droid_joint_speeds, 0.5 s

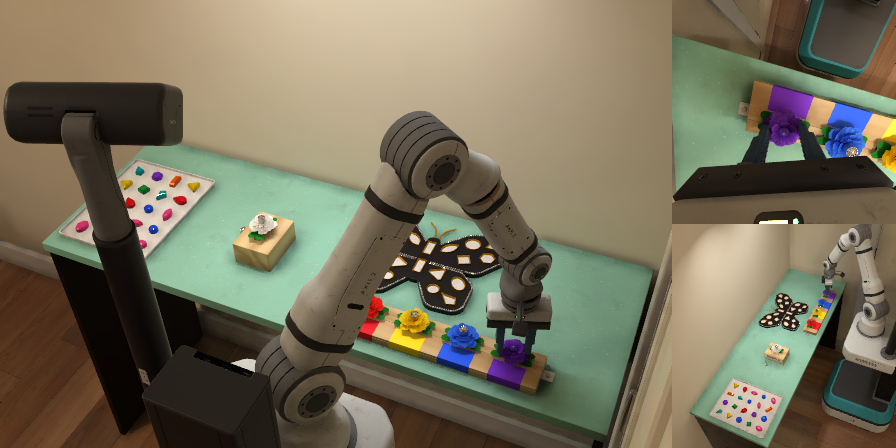R joints 35 28 123 -1 29 -55, 411 -251 58, 0 0 -100, -35 94 0, 41. Torso joints 462. Base. Camera -612 -449 1267, 66 36 -66, 44 -90 -5

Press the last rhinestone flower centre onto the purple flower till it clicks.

[0.00, -0.02, 0.00, 0.00, 0.02, 0.00, 0.49, 0.000, 0.000, 0.000, 0.000]
